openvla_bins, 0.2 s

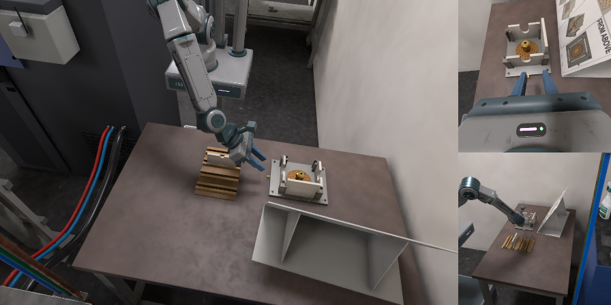R 106 33 893, 70 56 45, -17 74 -65, 33. Base. Camera 1624, 5 -65 -76

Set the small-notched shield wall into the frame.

93 117 141 129 126 128 76 128 128 128
